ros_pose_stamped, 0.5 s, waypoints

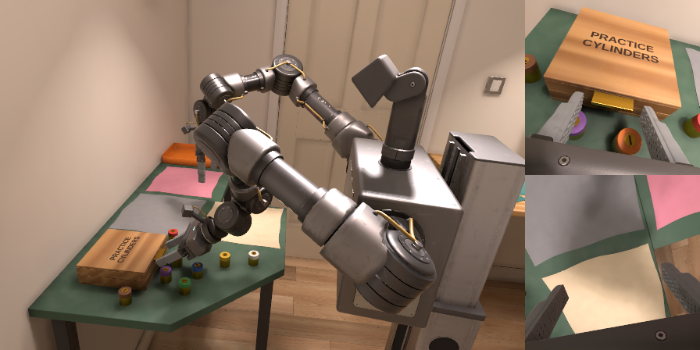R 569 -304 150, 0 0 -100, 0 -100 0, 110. L 566 32 58, 81 10 -57, 13 -99 0, 67. Base. Camera 204 772 642, 15 -90 -40, -98 -19 7
right_pose: {position: {x: 0.5693, y: -0.3039, z: 0.1504}, orientation: {x: -1.000, y: 0.000, z: 0.000, w: 0.000}}
right_gripper: {position: 0.1100}
left_pose: {position: {x: 0.5661, y: 0.0315, z: 0.0577}, orientation: {x: -0.885, y: -0.056, z: -0.461, w: 0.029}}
left_gripper: {position: 0.0670}
base: {forward: 0.0000, left: 0.0000, turn_left: 0.000}

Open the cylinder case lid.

right_pose: {position: {x: 0.5694, y: -0.3037, z: 0.1505}, orientation: {x: -1.000, y: 0.000, z: 0.000, w: 0.000}}
left_pose: {position: {x: 0.5758, y: 0.0328, z: 0.0499}, orientation: {x: -0.885, y: -0.053, z: -0.461, w: 0.027}}
